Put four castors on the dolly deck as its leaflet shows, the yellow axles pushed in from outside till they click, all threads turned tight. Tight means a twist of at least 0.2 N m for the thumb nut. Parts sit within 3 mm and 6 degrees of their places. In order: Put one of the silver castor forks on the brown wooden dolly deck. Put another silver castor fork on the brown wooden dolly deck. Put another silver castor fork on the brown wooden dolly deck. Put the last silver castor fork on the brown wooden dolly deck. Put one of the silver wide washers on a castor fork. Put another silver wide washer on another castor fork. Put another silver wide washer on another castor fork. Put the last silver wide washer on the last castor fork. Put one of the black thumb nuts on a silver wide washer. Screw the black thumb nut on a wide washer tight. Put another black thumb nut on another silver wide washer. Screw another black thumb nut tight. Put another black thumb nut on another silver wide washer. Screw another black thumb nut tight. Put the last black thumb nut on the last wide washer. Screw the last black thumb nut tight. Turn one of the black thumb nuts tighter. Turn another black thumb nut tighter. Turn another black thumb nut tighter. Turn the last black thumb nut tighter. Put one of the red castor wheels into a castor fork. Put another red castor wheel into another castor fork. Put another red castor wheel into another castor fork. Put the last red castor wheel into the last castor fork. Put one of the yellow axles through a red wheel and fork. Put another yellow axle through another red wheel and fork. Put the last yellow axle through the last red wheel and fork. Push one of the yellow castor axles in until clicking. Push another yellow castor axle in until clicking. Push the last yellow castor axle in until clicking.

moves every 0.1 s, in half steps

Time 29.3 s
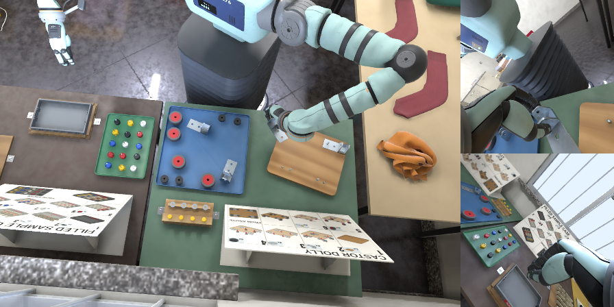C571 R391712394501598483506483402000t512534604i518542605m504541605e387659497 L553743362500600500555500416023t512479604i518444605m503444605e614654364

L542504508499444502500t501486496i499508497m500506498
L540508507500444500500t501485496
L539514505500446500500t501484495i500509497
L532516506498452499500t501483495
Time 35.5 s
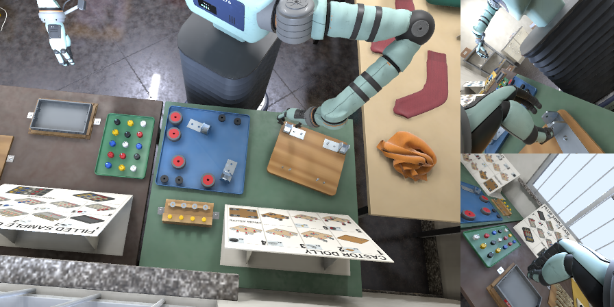C571 R391712394501598483506483402000t512534604i518542605m504541605e387659497 L567749364500600500593500463038t512486604i518436605m503435606e628660392

Le510546534
hold
hold
hold
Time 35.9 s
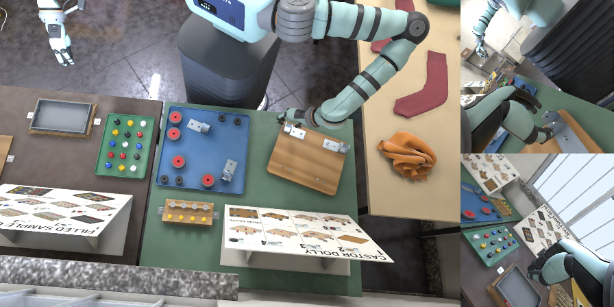C571 R391712394501598483506483402000t512534604i518542605m504541605e387659497 L567749364500600500593500463038t512486604i518436605m503435606e629666397

L488490480500514500500t500502500i500498500m500498500e491482451
L477482459500530500500t500503500i500497500m500497500e475462400
L470486439500542500500e453450368
L465492424500550500500e428450354
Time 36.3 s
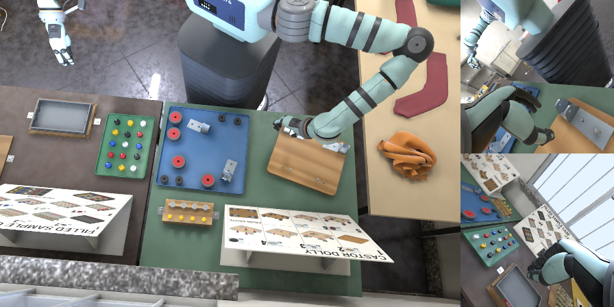C571 R391712394501598483506483402000t512534604i518542605m504541605e387659496 L561747353500600501581500441043t512489604i518433605m503433606e623659378

L464496417498554499500e412462362
L464498417498556499500e412482386
L459496419499556502500e413506404
L451496423499554502500e418522418
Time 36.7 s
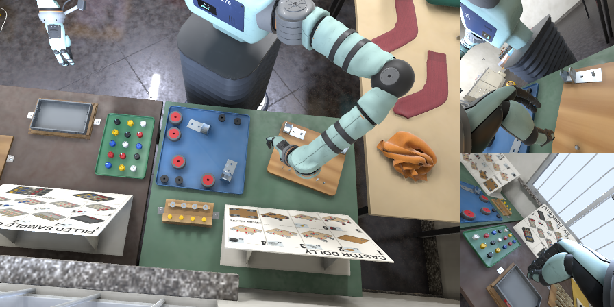C571 R391713394501598483506483402000t512534604i518542605m504541605e387659497 L552747334500600501548501412044t512489604i518433605m503432606e604655351

L437498437498554499500e416528428
Re498504499 L425498451498556499500e411534437
L416498467498556499500
L412498478498554499500
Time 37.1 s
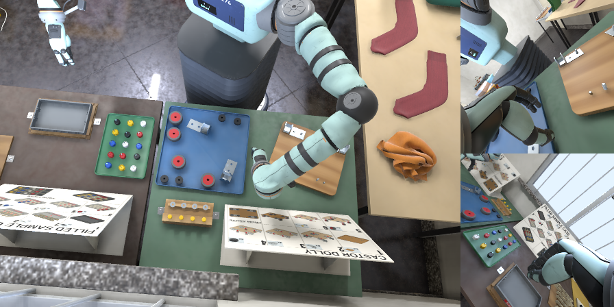C571 R391713394501599483506483402000t512534604i518542605m504541605e387659497 L534747325500600501507501400044t512489604i518433605m503432606e584662337

L410496482497554501500
L414498483497552501500
L427504484498544499500
L444510484498536499500
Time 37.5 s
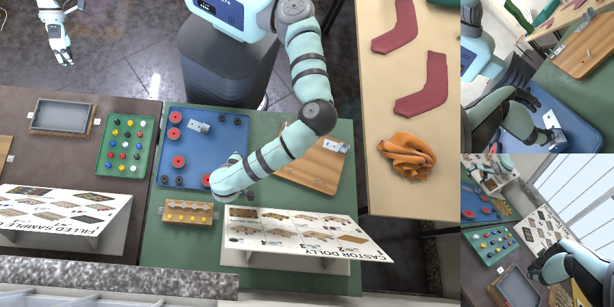C571 R391713394501598483506483402000t512534604i518542605m504541605e387659497 L516748321500600501471501404044t512489604i518433605m503432606e561667331

L463516485497522501500
L477518487497508501500
L492512493
hold
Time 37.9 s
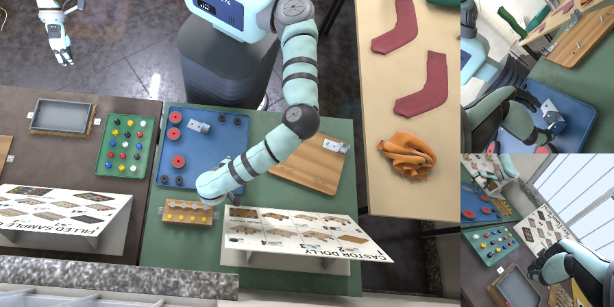C571 R391713394501598483506483402000t512534604i518542605m504541605e387659497 L511752318500600501464501407044t512489604i518433605m503432606e553671331

L502498501
L502496501498500499500
hold
L502500501e502512501
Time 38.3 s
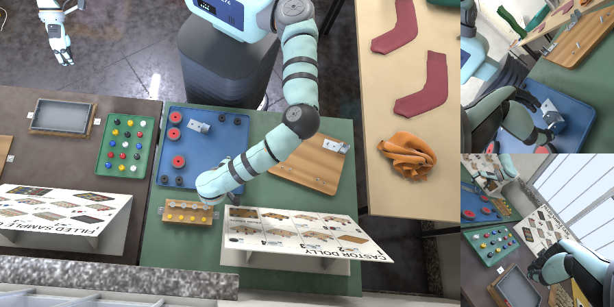C571 R391713394501598483506483402000t512534604i518542605m504541605e387659497 L511751318500600500464500407044t512489604i518433605m503432606e553671331

L502510501e504522501
L504522501e502532501
L504526501
L504524501
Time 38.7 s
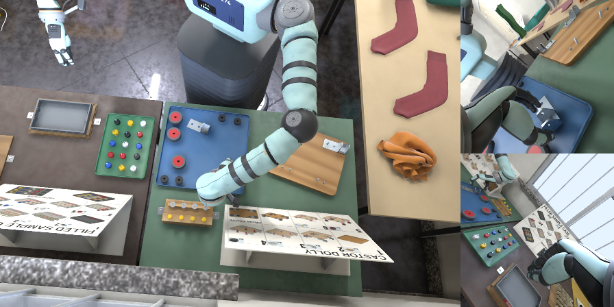C571 R391713394501598483506483402000t512534604i518542605m504541605e387659497 L511757318500600500464500407044t512489604i518433605m503432606e553677331

L503518503
L503512503
L502506501e499516502
hold
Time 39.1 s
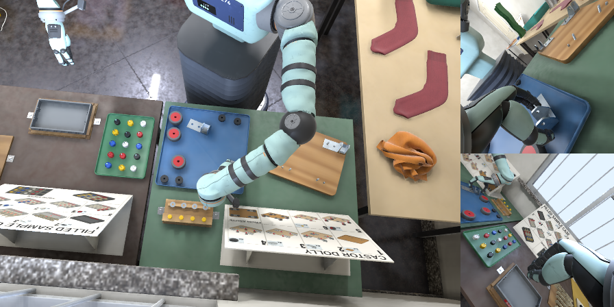C571 R391713394501598483506483402000t512534604i518542605m504541605e387659497 L511760318500600500464500407044t512489604i518433605m503432606e553680331

hold
Lt500496500i500502500m500503499
Lt500491500i500508500m500509499
Lt500488500i500512500m500512500
Lt501496500i500502500m501501500
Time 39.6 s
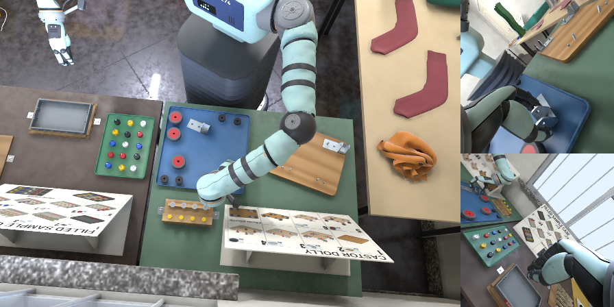C571 R391713394501598483506483402000t512534604i518542605m504541605e387659497 L511760318500600500464500407030t512482604i518440605m503440605e553680331

Li500501500m501500500
Lt500499500i500502500m500501500
Lt500492498i500507499m500505499
Lt501485497i499510498m500507499
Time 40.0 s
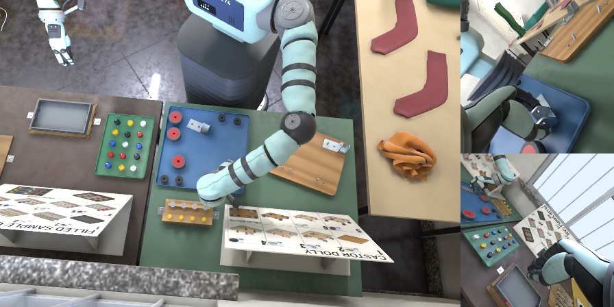C571 R391713394501598483506483402000t512534604i518542605m504541605e387659497 L511760318500600500464500407026t513480604i518442605m503442605e553680331

Lt501485496i499510497m500506498
Lt501485496i499510497m500506498
Lt501485496i500511497m500506498
hold
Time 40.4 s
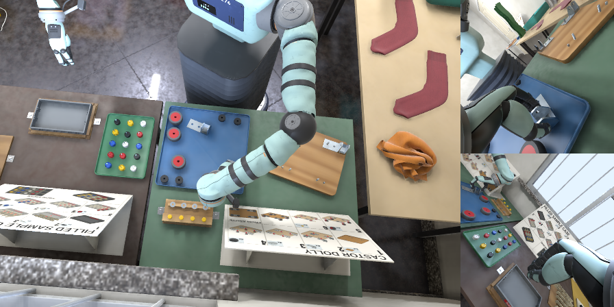C571 R391713394501598483506483402000t512534604i518542605m504541605e387659497 L511760318500600500464500407023t513478604i517443605m503443605e553680331

hold
L503474503
L506450502
L511438500500494500500
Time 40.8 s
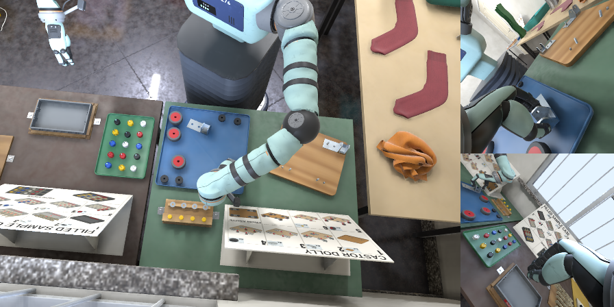C571 R391713394501598483506483402000t512534604i518542605m504541605e387659497 L512754318500600500464500407023t513479604i518444605m503443605e555677331

L523436501500488500500
L548446499500474500500
L572462496502462501500e585480514
L593478493502454501500e595490520
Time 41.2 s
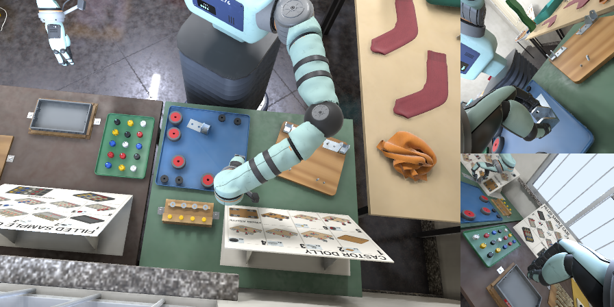C571 R391713394501598483506483402000t512534604i518542605m504541605e387659497 L521743318500600499482499402023t513479604i518444605m503443605e569669332

L605490494502450501500e597492527
L607496495502448501500e594496535
L605496494501448498500e589502541
L605498496501448498500e588512550
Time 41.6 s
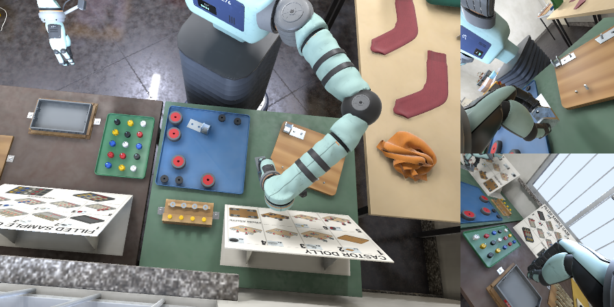C571 R391712394501598483506483402000t512534604i518542605m504541605e387659497 L545742316500600500522500402023t513479604i518444605m503443605e592668340

L605498496502448501500e584522554
L603498495500450500500e573524554
L598498496500454500500e567530559
L598498496500452500500e559532558
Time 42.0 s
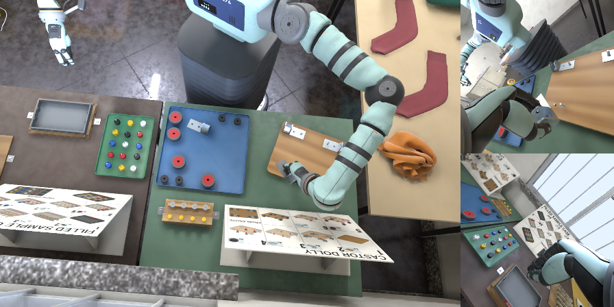C571 R391712394501598483506483402000t512534604i518542605m504541605e387659497 L567742314500600500557500418023t513479604i518444605m503443605e609673353

L603498495501450498500e553530557
L605500496501448498500e546528557
L602504497500450500500e537526547
L591512497500456500500e528530539
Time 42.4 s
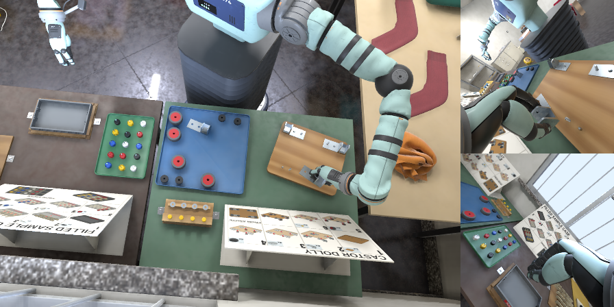C571 R391712394501598483506483402000t512534604i518542605m504541605e387659497 L590743312500600500584500446023t513479604i518444605m503443605e620678365

L574526499500462500500e519544533
L549530500501474498500e509550521
L530530501499488497500e501546509
L514520501e497532501
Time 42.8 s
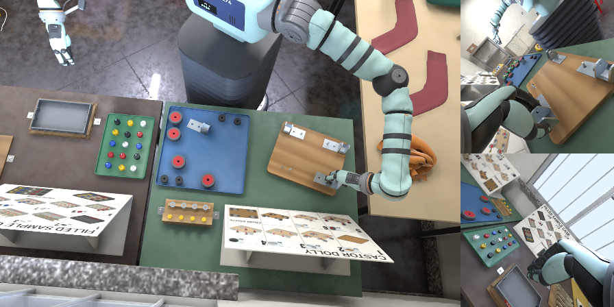C571 R391712394501598483506483402000t512534604i518542605m504541605e387659497 L602749312500600500593500464023t513479604i518444605m503443605e623687370

hold
hold
hold
hold
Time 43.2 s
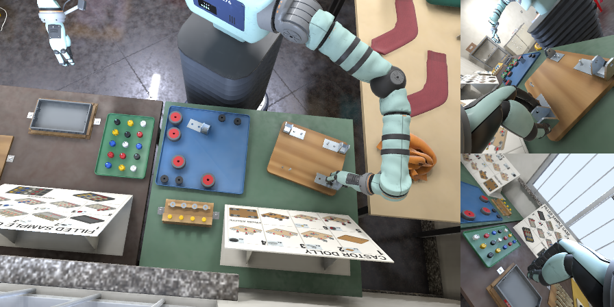C571 R391712394501598483506483402000t512534604i518542605m504541605e387659497 L603750312500600500593500464023t513479604i518444605m503443605e622689370

hold
hold
L497496503
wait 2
L501496503
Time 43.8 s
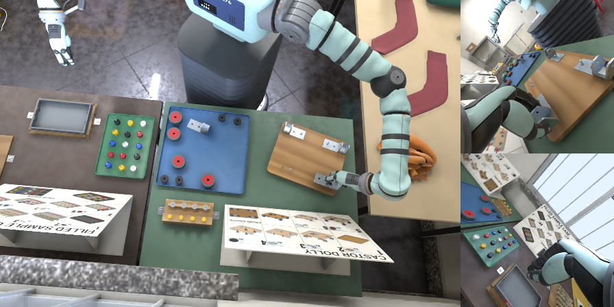C571 R391712394501598483506483402000t512534604i518542605m504541605e387659497 L603750312500600500593500464023t513479604i518444605m503443605e622689371

L502498505500498500500e501508503
L500502504e499518502
L499506502e496518499
L499506502e496514499
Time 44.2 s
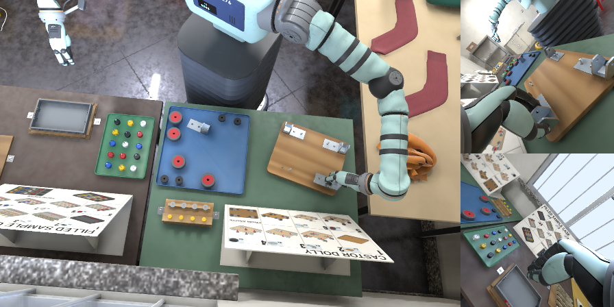C571 R391712394501598483506483402000t512534604i518542605m504541605e387659497 L603752312500600500594500465023t513479604i518444605m503443605e622691371

L500508504
hold
L499498502
hold
hold
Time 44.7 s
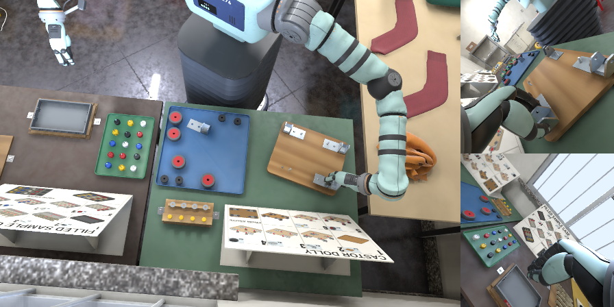C571 R391712394501598483506483402000t512534604i518542605m504541605e387659497 L603753312500600500594500465023t513479604i518444605m503443605e622693371

L499500502
L501506503
L501508503
L499508502
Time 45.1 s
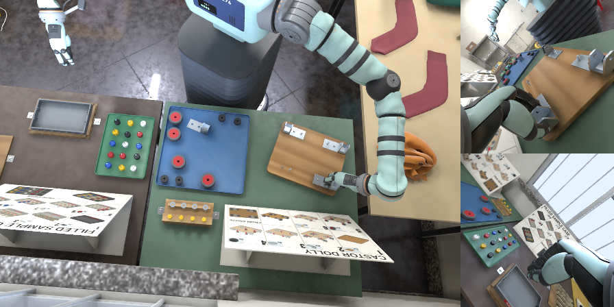C571 R391712394501598483506483402000t512534604i518542605m504541605e387659497 L603755312500600500594500465023t513479604i518444605m503443605e622694371

L499508502
L501506503t501488497i499507498m500504499
Lt500496500i500502500m500501500
L499496502t500501500i500499500m500499500
Lt500501500m500499500
Lt500502500i500498500m500498500
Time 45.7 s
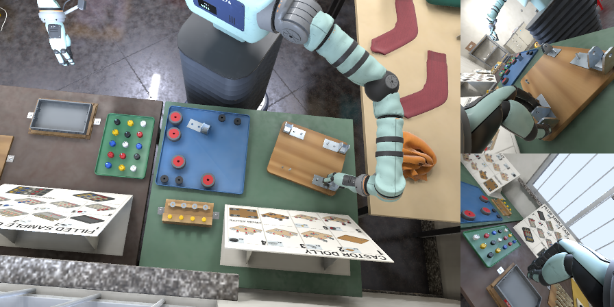C571 R391712394501598483506483402000t512534604i518542605m504541605e387659497 L603757312500600500594500465027t513481605i518442605m503442605e621695371

Lt500502500i500498500m500497500
Lt500506500i500494500m500494500
Lt500505500
hold
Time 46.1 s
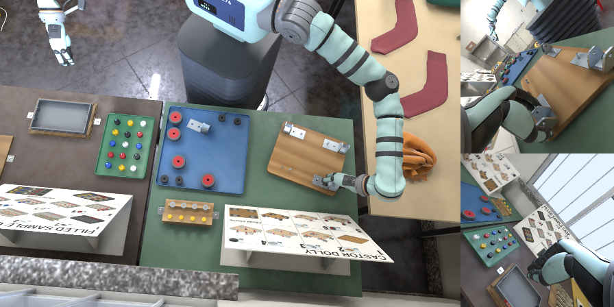C571 R391712394501598483506483402000t512534604i518542605m504541605e387659497 L603757312500600500594500465037t512486605i518437605m503436605e621695371

Lt500501500
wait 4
L501494503
L499476502
L499456502
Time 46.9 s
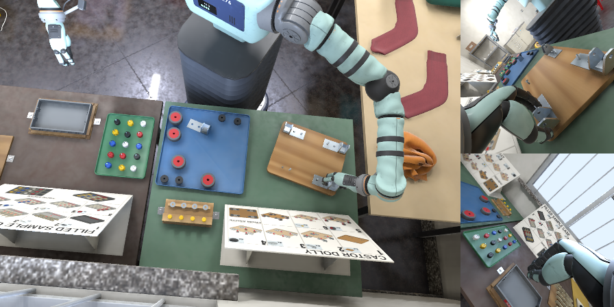C571 R391712394501598483506483402000t512534604i518542605m504541605e387659497 L603755312500600500594500465038t512486605i518436605m503435605e622694371

L500440504
L499432504e509474506
L499436502
L501446503
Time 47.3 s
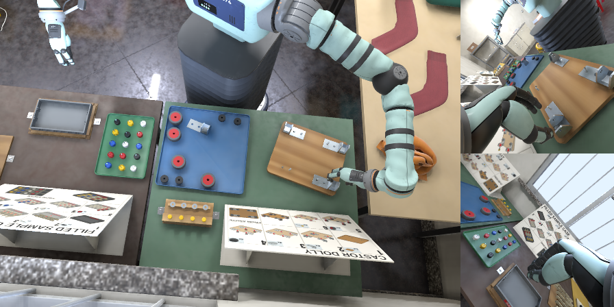C571 R391712394501598483506483402000t512534604i518542605m504541605e387659497 L603741312501600500594499465038t512486605i518436605m503435605e624687372

L499468502
hold
hold
hold
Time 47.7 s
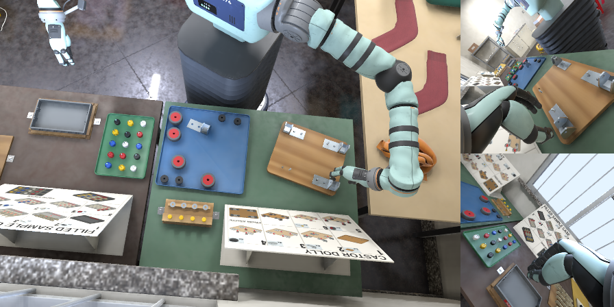C571 R391713394501598483506483402000t512534604i518542605m504541605e387659497 L603738312500600500594500465038t512486605i518436605m503435605e624685372

hold
B502495509
B505487526
B508480542
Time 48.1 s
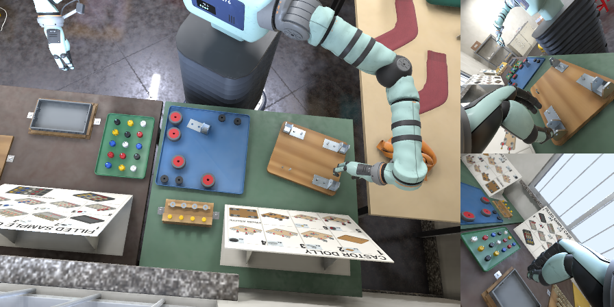C571 R391712388501598483511483402000t512534604i518542605m504541605e382659492 L607738317500600500595500470038t512486605i518436605m503435605e624685377

B511474554
B512471561
B512471561
B511474555
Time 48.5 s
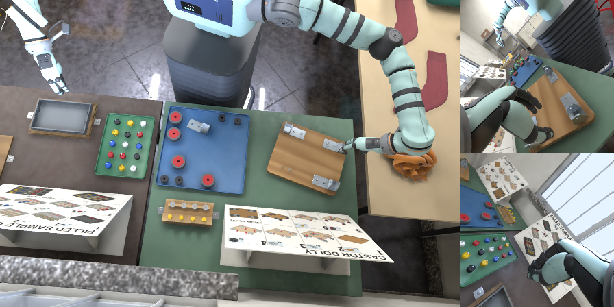C571 R390713368505598483528483406000t512534604i518542605m504541605e365659470 L616737338501600500599499488038t512486605i518436605m503435605e623685399

B509479544
B506486529
hold
hold
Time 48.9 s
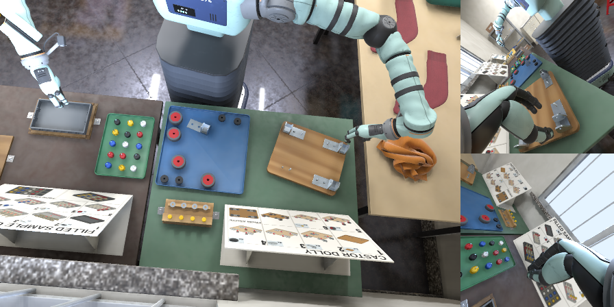C571 R392713360506598484535483408000t512534604i518542605m504541605e357659457 L618737346501600500600499495038t512486605i518436605m503435605e621685410

hold
hold
hold
hold
